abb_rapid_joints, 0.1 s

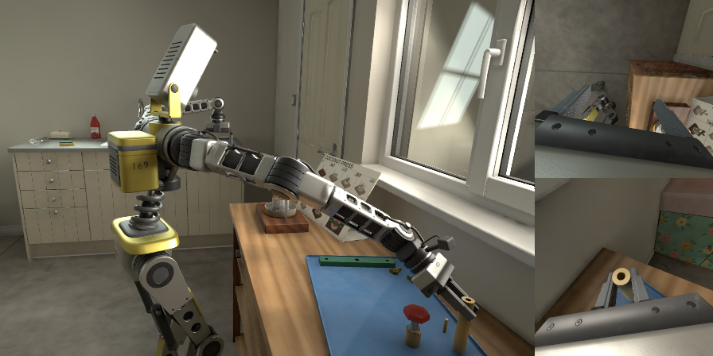R joints 81 74 -120 46 48 -35 -90, 400 -825 109, 23 -79 -58, -96 -28 0, 24. L joints 119 69 -107 93 101 -99 79, 431 399 282, 0 0 -100, 83 -56 0, 110. Torso joints 429. Base. Camera -328 -1094 546, 56 79 -24, 82 -57 3
T_ROB_R: MoveAbsJ [81.3,73.7,-119.7,46.1,48.5,-34.5,-90.2], vmax, fine, tool0;
T_ROB_R: g_MoveTo 23.9;
T_ROB_L: MoveAbsJ [119.3,69.0,-107.3,92.9,100.7,-99.4,79.0], vmax, fine, tool0;
T_ROB_L: g_MoveTo 110.0;
Set_torso [428.7];
Set_base [0.0,0.0,0.0];

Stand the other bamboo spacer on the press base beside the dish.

T_ROB_R: MoveAbsJ [85.1,76.1,-118.3,49.0,47.8,-37.4,-93.7], vmax, fine, tool0;
T_ROB_R: g_MoveTo 0.0;
Set_base [-0.1,-0.1,0.0];
